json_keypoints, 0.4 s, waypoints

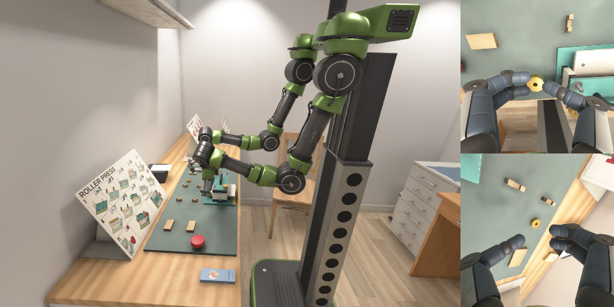R 603 -173 941, 51 5 -86, 73 50 46, 34, tips 0 -26 130, 12 25 131, -12 25 131. L 492 85 962, 1 0 -100, -16 -99 0, 16, tips 0 16 129, 12 -17 130, -12 -17 131. Base. Camera 377 961 1510, 3 -93 -37, -100 -4 3
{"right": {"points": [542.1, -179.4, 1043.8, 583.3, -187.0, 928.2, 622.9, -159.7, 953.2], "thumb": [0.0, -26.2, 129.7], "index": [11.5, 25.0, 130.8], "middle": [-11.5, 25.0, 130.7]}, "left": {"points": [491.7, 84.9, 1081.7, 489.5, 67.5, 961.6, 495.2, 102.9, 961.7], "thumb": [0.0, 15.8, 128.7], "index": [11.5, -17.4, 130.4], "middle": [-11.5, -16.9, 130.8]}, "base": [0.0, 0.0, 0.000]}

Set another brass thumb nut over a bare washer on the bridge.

{"right": {"points": [616.6, -190.1, 1018.4, 632.0, -213.6, 898.7, 647.4, -162.1, 902.7], "thumb": [0.0, -26.3, 129.7], "index": [11.5, 24.7, 130.7], "middle": [-11.5, 25.1, 130.6]}, "left": {"points": [457.6, 14.4, 1105.7, 456.3, 2.8, 985.7, 458.2, 24.6, 985.6], "thumb": [0.0, 11.8, 127.0], "index": [11.5, -13.5, 128.4], "middle": [-11.5, -12.0, 128.5]}, "base": [0.1, 0.4, 0.000]}
